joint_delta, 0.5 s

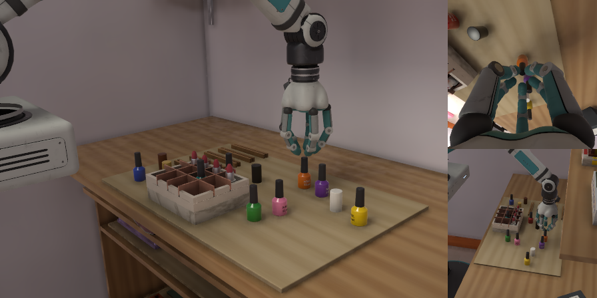R joints 6 47 83 0 50 72, 677 -63 965, 0 0 -100, 21 -98 0, 24, tips 0 -20 147, 19 -6 147, 12 16 147, -11 16 146, -19 -6 146. Torso joints 766. Base. Camera -30 -738 1270, 56 78 -30, 80 -59 -5

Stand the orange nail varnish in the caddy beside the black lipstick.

R500525497500478500476t500507500i493503500m495493500r504494500l507502500 B500500500
